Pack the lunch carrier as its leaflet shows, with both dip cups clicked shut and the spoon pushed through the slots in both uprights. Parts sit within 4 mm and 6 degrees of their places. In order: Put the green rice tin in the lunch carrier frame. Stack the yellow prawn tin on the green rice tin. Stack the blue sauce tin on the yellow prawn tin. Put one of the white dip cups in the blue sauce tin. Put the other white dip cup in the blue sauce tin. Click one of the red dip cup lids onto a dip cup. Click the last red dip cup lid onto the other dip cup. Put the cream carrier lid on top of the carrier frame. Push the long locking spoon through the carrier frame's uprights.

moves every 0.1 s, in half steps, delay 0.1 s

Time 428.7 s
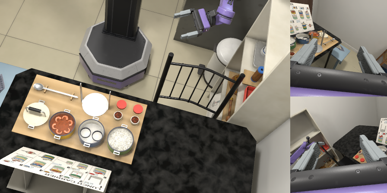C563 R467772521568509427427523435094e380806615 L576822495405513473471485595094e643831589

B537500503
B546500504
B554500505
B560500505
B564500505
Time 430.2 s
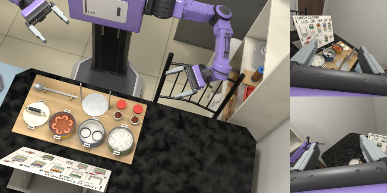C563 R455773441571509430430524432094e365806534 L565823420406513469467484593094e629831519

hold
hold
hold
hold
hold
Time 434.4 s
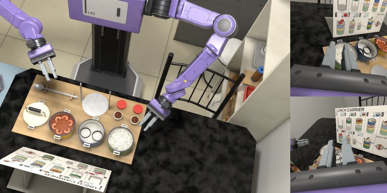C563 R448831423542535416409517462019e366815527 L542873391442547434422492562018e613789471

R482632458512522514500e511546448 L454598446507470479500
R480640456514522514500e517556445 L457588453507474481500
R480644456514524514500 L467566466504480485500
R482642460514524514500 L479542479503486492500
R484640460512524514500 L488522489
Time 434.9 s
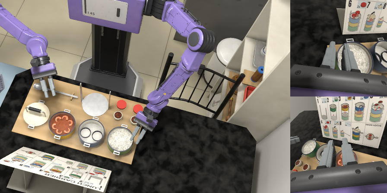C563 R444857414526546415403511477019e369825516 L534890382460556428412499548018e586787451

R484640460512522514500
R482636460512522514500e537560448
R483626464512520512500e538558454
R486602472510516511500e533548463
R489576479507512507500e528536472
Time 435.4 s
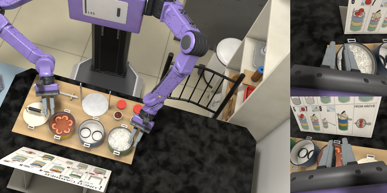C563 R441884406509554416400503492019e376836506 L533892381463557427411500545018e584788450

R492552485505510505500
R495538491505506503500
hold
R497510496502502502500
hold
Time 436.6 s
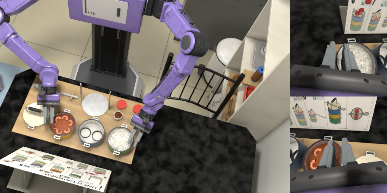C563 R440893403502557418400500498019e379839503 L533893381462557427411500546018e584790449

L498550500500502500500
L498542500
L500532500
L500518500
hold
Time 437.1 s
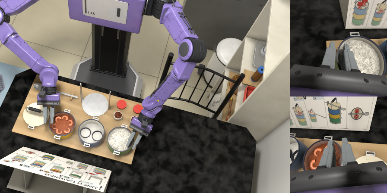C563 R440894403502557418400500498019e379839503 L533902381462557428412500547018e583796447

hold
hold
L500500500500500500481
hold
hold
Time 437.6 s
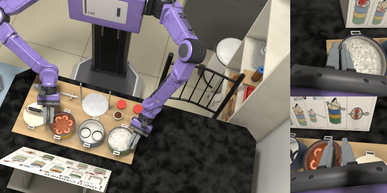C563 R440893403502557418400500498019e379839503 L533902381462557427412500547004e583797447

hold
L500494502
L498470502500504500500
L498440502502510500500
L494406503502524502500
L493384505502536502500e604462564
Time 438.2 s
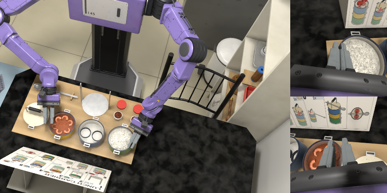C563 R440894403502558418400500498019e379839503 L532898381460558429413501549005e586791449

L491368507503544504500e635496582
L489364508501548504500
L489364510501550504500
L487372510501550504500
L482388515500548502500
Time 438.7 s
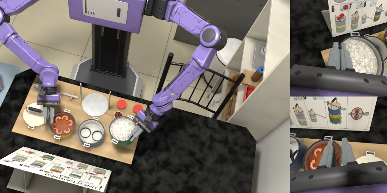C563 R440894403502557418400500498019e379839503 L530874383440560447433498574005e610795465

L474406520501548504500
L461424528501550504500
L452440531501550504500
L442452536503550504500
L437458541503550504500
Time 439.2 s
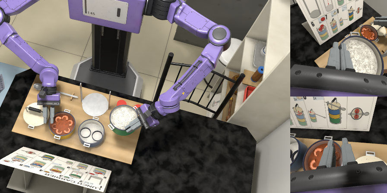C563 R440894403502557418400500498019e379839503 L523858387426560470461497592005e613801466

L432464546505550503500
L429466552505550503500
L424466563505550503500e461502463
L419468574505550503500e459502463
L413468587503550504500e457496466
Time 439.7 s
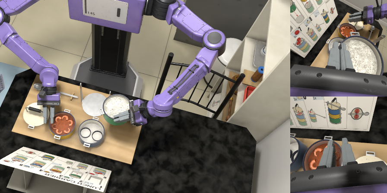C563 R440894403502558418400500498019e379839503 L509851397419559499495495600005e606801459

L407468598504550501500e453490466
L404466606504550501500e446492463
L402472609504550501500e440492462
L406486606504548501500
L416510594504544501500
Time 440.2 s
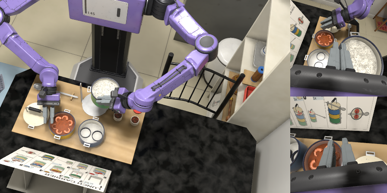C563 R440893403502557418400500498019e379839503 L490846416423558528530493595005e595799452

L439540571502532500500
L464566543502520500500
L483584523502510500500
L495590509e482546486
L501584504e486544490
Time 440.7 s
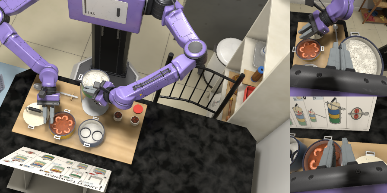C563 R439894403502558418400500498019e379839503 L480856427430558542546493588005e587804447

L502570502e489540491
L500544502
hold
R500500502
hold
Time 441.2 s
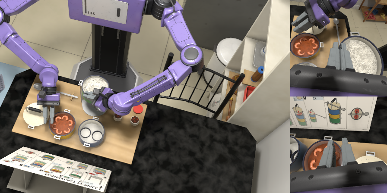C563 R440894403502558418400500498019e379839503 L480867427430557542547493588005e586809446

hold
L502498502504500499500
L502500502508500497500
L502504500510498497500
L500508500510498497500
L500510500508498497500
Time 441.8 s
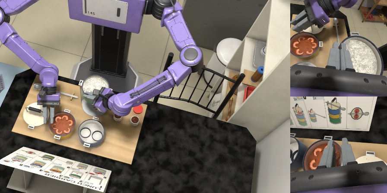C563 R440894403502558418400500498019e379839503 L480868427430557543546490588005e585809446

L500512500
L502512502
L502512502
L502510502
hold
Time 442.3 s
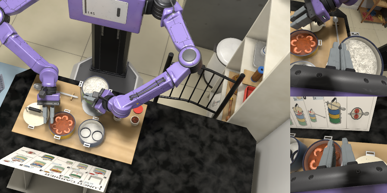C563 R439894403502558418400500498019e379839503 L480871427430557544546488588005e585811446

L500500500
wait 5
L500496502
hold
hold
hold
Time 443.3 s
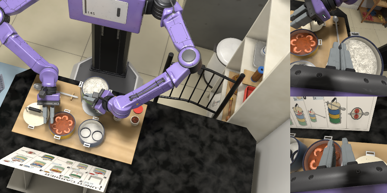C563 R439894403502557418400500498019e379839503 L480871427430557544546488588005e584811446

L502520502
L502544502
L502574502
L500594502e481554497
L500604502e480562499
L500604502
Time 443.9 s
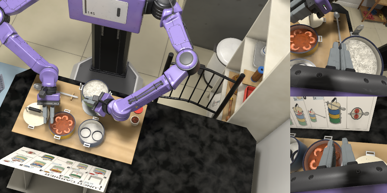C563 R440894403502558418400500498019e379839503 L480883427430557544546488588005e582818445

L502590502
L502572502
L502552502
L502536502
L500520502
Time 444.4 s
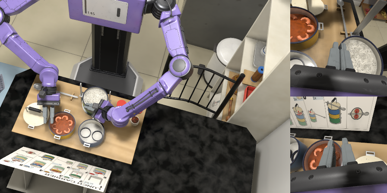C563 R439894403502558418400500498019e379839503 L480899427430557544546488588005e578827445

hold
hold
hold
R492478503 L500502500500500500514
R484452504 L500498500
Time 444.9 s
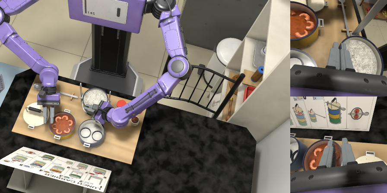C563 R439894403502557418400500498019e379839503 L480901428431557544546488588005e577827445

R473422506 L500480500500498500500
R467404509e469454526 L504460497500494500500
R463394509e468452533 L526450484498482500500
R463394509 L554452470496472501500
R469408508 L586456454494464501500e602464536
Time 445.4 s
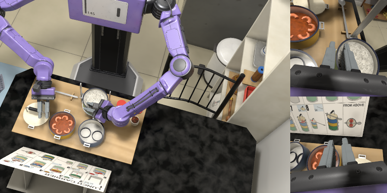C563 R433877405502557418400500498019e373830508 L482896426428557540541488591019e584822446

R478430505 L607456443494462501500e608470548
R486458504 L621456439494462501500
L625452438496460501500
R496492501 L627450442494458501500
L626446448494454501500
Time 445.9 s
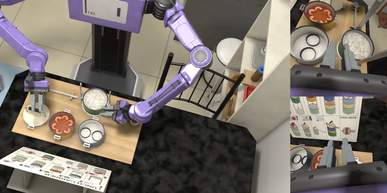C563 R430866405502558418400500498019e371826511 L504887415421558517515492599019e605815457

L623442455494452501500
L618440463494450501500e587482599
L611440472494450501500
L600442478492452501500
L581448487494458501500
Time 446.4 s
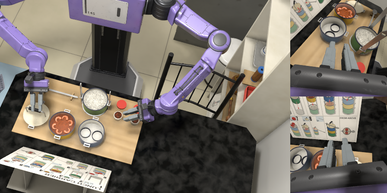C563 R430866405502557418400500498019e371826511 L528875407420558487482497598019e622811477

L561458491494468501500
L538474495498480500500
hold
L506496497500496500500
hold
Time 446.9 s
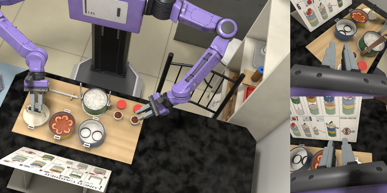C563 R430866405502557418400500498019e371826511 L538869406423557471464499593019e626812487

hold
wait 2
R504502501501500496500
R515508506504502483500
R532518512511506466500
R551528519519510445500
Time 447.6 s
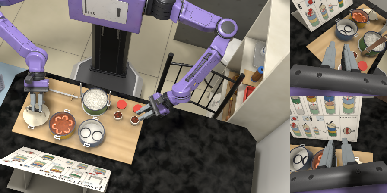C563 R431867406504558419400505498019e371826511 L538869405424557471464500593019e626812487

R572534526528516423500e503502494
R592534534537524404500e503500492
R607530544548532384500e505498489
R620518550562542368500e505500489
R629502553577550354500e505502489
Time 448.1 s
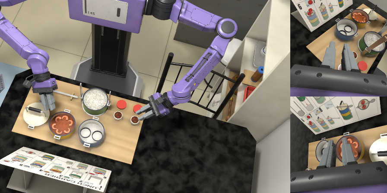C563 R447873412531566431421558520019e372826509 L538869405424557471464500593019e626812487

R630482549591560342500e506498485
R625460539606570334500e506500485
R611438525621576326500e508500483
R587424504633582322500e508500483
R558418482644586318500
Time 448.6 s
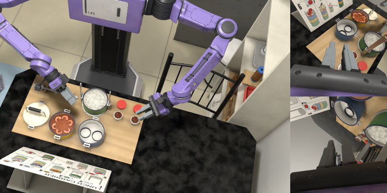C563 R472868421571547448523555581019e373826506 L538869405424557471464500593019e626812487

R526424458650588317500
R493440438652588317500
R463464422652590319500e510508484
R436492416647590322500e510506484
R414524419637594327500e510500482
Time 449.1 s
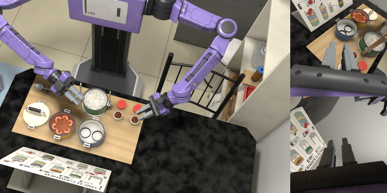C563 R474855411571513431546417531019e375826503 L538869405424557471464500593019e626812487

R402556431626596335500e508500485
R394580446616598347500e508504487
R392598467601600359500e508502487
R399606488590598374500e508502487
R410606506576594392500e506498487
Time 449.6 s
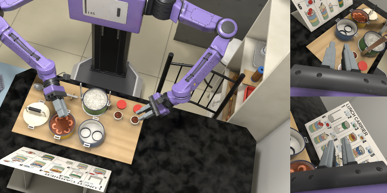C563 R455867398532525409439432459019e376827500 L538869405424557471464500593019e626812487

R422600519564586410500e505496489
R435588527553576428500e505498491
R450572529543564446500e505498491
R463554527531548461500e503502495
R478534519521532475500e501498496
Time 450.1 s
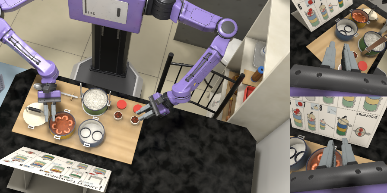C563 R441885402504552415401492490019e377827498 L538869405424557471464500593019e626812487

R489518510
hold
hold
hold
R498524502
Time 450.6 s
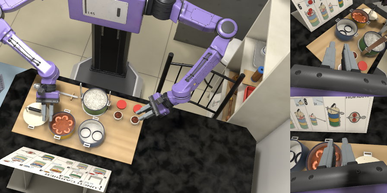C563 R439889404500557418400500500019e378827498 L538869405424557471464500593019e626812487

R498548502
R498570502
R500578500
R500570500
R500556502500500502500
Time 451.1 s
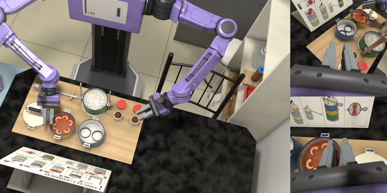C563 R438901404500557418400500500019e380832496 L538869405424557471464500593019e626812487

R500536502
hold
R500508502500500500500
hold
hold
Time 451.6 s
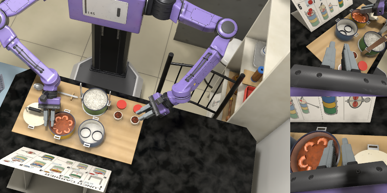C563 R439905404500558418400500500019e381834496 L538869405424557471464500593019e626812487

R500498500500500500481
hold
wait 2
R500494500
R500472500500496500500
R502442500500490498500
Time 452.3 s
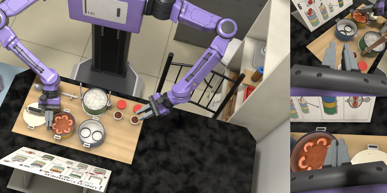C563 R439905404500558418400499500005e381834496 L538869405424557471464500593019e626812487

R504412501500478498500
R508390503500464498500
R510380503500456498500
R510374503500452498500
R512372502499450496500
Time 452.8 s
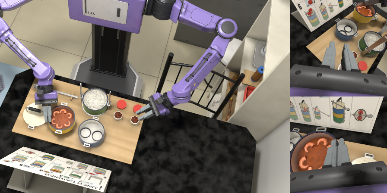C563 R440887404516559421402499480005e374821502 L538869405423557471464500593019e626812487

R513374504499450496500
R515382504499452496500e488412528
R513392504497456496500
R517402506497460496500e500430516
R529412508497458496500e501454510
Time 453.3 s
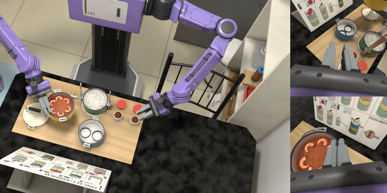C563 R442865406541559431414500449005e371803507 L538869405423557471464499593019e626812487

R546426514500454498500e502484500
R566442521499450496500
R581458527499448496500
R591472532499448496500
R598482535499448496500
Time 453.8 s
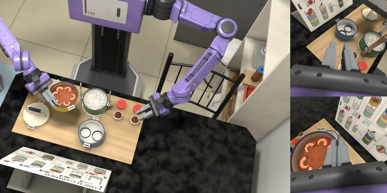C563 R453853409562559447435501424005e373803505 L538869405424557471464500593019e626812487

R602488538501448496500
R602492538502450498500
R603492540502450498500
R600492539502450498500
R601492540502450498500
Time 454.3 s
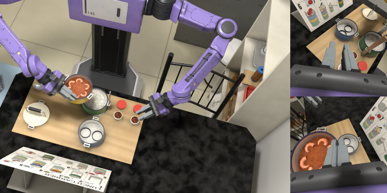C563 R473851416576558472465502406005e378806494 L538869405424557471464500593019e626812487

R596500539502450498500
R590516538502452498500
R575538532502460498500
R551562521502474498500
R526578513
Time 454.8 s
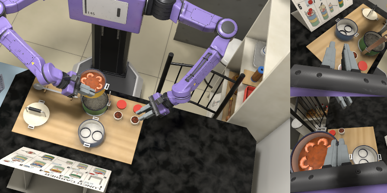C563 R491854423582558499497503400005e388812483 L538869405424557471464500593019e626812487

R509578507
R501562504
R500538502
hold
hold
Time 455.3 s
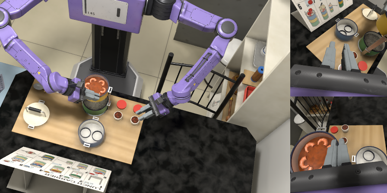C563 R493867424582557502500503400005e390818481 L538869405424557471464500593019e626812487

hold
hold
hold
R498502500
R498508500
R498512500502500502500
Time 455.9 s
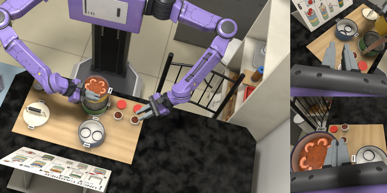C563 R493868424582557502500503400005e390818481 L538869405423557471464500593019e626812487

R498514502
R498514502
R500514502
R500512502
hold
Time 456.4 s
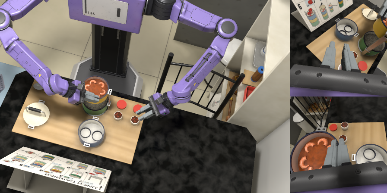C563 R493871424581558502500503400005e390819481 L538869405424557471464500593019e626812487

hold
hold
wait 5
R500518502
R500542502
R500568502e508528499
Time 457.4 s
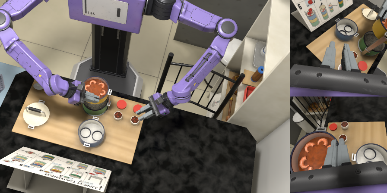C563 R493873424581558502500503400005e391821481 L538869405423557471464500593019e626812487

R498580500
R498572500
R498558502
R500542502500502500500
R500532502
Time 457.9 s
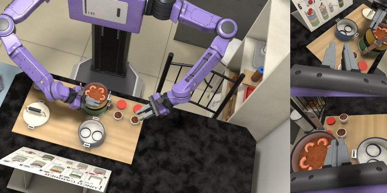C563 R493887424581558502500503400005e393827481 L538869405424557471464500593019e626812487

hold
hold
R498502500
hold
hold
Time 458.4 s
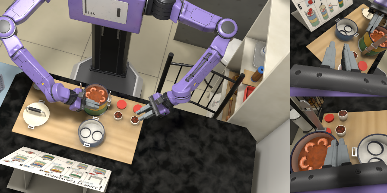C563 R493890425581558501499503400005e394829481 L538869405423557471464500593019e626812487

R500500500500500500514
hold
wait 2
R500496500 L498502500
R500476500 L483510492500494500500
R496452501500502500500 L464520485500488500500
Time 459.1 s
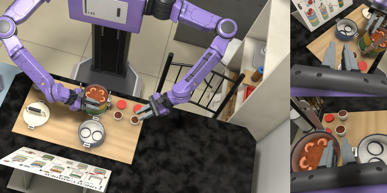C563 R493890425581558501499503400019e393828481 L538869405424557471464500593019e626812486

R476438499500506500500 L433536471500478500500
R451440497500510500500 L412550462500470500500
R425462496498512500500 L395556460500468500500
R406486495498510500500 L396552462500468502500
R393506497498510500500 L401552457498468500500e325378361
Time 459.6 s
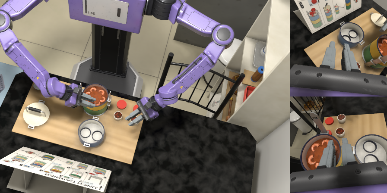C563 R485880424581558496494502400019e386823486 L523878399429558459449498586019e614802467

R382516496500510500500 L406554451496464499500
R374522495500510500519 L410558446495462497500
R370522494500510500500 L408558450495462497500
R368524494500510500500 L418550459498468498500
R368522496498510502500 L435538471498476498500
